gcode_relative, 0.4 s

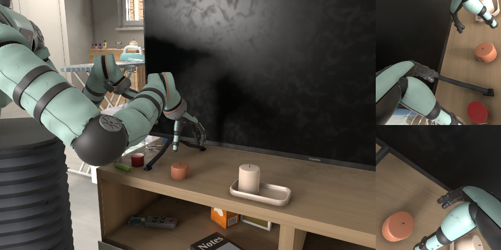R 541 -83 104, 1 0 -100, 92 39 1, 79, tips 13 -6 104, 18 86 105, 3 85 105. L 431 68 143, 0 0 -100, -100 0 0, 81, tips 13 10 103, 18 -89 104, 3 -89 105. Camera 284 -906 390, 29 92 -25, 95 -30 0

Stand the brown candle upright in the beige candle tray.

T1 G91 G1 X-15.6 Y15.9 Z-28.3 A0.0 B0.0 C0.0 S79.2
T2 G91 G1 X0.0 Y0.1 Z0.0
